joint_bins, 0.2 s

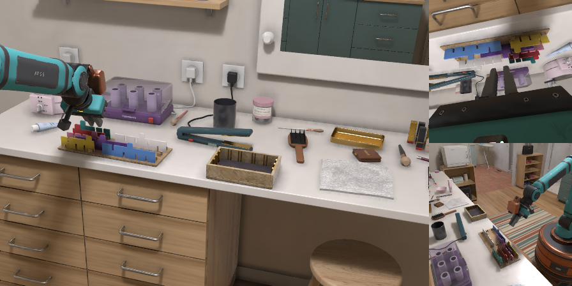R joints -20 0 111 0 28 0, 742 246 136, 62 22 -75, -34 94 0, 14. Camera -255 -737 690, 79 46 -41, 52 -85 3

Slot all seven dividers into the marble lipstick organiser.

134 132 124 175 137 61 32
